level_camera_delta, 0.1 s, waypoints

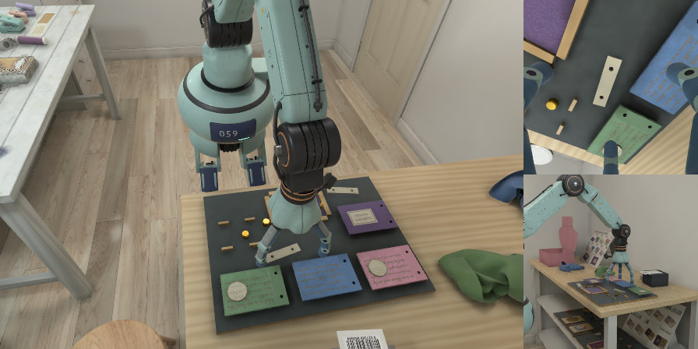R 75 542 344, 0 100 1, 19 1 -98, 126, tips 0 -72 147, 61 35 148, -61 35 148. Base. Camera 615, 3 72 69, 100 -4 0

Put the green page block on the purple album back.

R476502456499500500504t500498500i503502499m497502499 B500500500
